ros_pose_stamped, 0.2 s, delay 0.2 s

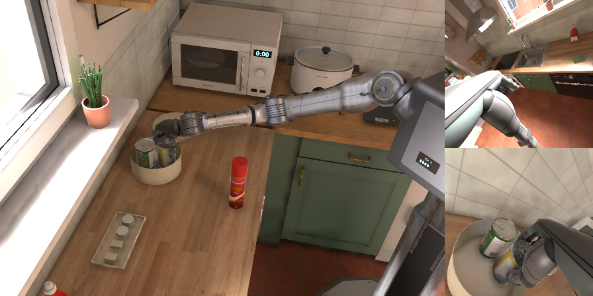R 582 -821 94, 2 -18 -98, 14 -97 18, 66, tips 18 12 148, 25 95 149, 5 98 149, -15 92 145, -33 92 130. L 442 404 599, 0 0 -100, -100 0 0, 114, tips 18 13 147, 25 -124 148, 5 -124 149, -15 -125 145, -33 -123 122. Camera 1154 352 1203, -45 -62 -65, -83 56 4
right_pose: {position: {x: 0.5817, y: -0.8213, z: 0.0937}, orientation: {x: 0.994, y: 0.069, z: 0.006, w: 0.089}}
right_gripper: {position: 0.0665}
right_thumb: {thumb_x: 0.0176, thumb_y: 0.0121, thumb_z: 0.1484}
right_index: {index_x: 0.0254, index_y: 0.0949, index_z: 0.1494}
right_middle: {middle_x: 0.0047, middle_y: 0.0979, middle_z: 0.1491}
right_ring: {ring_x: -0.0150, ring_y: 0.0917, ring_z: 0.1449}
right_little: {little_x: -0.0328, little_y: 0.0922, little_z: 0.1299}
left_pose: {position: {x: 0.4422, y: 0.4040, z: 0.5989}, orientation: {x: 0.707, y: -0.707, z: -0.001, w: 0.000}}
left_gripper: {position: 0.1142}
left_thumb: {thumb_x: 0.0179, thumb_y: 0.0126, thumb_z: 0.1470}
left_index: {index_x: 0.0251, index_y: -0.1241, index_z: 0.1484}
left_middle: {middle_x: 0.0048, middle_y: -0.1245, middle_z: 0.1491}
left_ring: {ring_x: -0.0149, ring_y: -0.1251, ring_z: 0.1447}
left_little: {little_x: -0.0334, little_y: -0.1229, little_z: 0.1224}

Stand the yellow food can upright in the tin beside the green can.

right_pose: {position: {x: 0.5816, y: -0.8206, z: 0.0921}, orientation: {x: 0.994, y: 0.069, z: 0.005, w: 0.089}}
right_gripper: {position: 0.0720}
right_thumb: {thumb_x: 0.0178, thumb_y: 0.0090, thumb_z: 0.1483}
right_index: {index_x: 0.0256, index_y: 0.0988, index_z: 0.1495}
right_middle: {middle_x: 0.0048, middle_y: 0.1016, middle_z: 0.1492}
right_ring: {ring_x: -0.0152, ring_y: 0.0950, ring_z: 0.1448}
right_little: {little_x: -0.0328, little_y: 0.0957, little_z: 0.1299}
left_pose: {position: {x: 0.4422, y: 0.4046, z: 0.5989}, orientation: {x: 0.707, y: -0.707, z: 0.000, w: 0.000}}
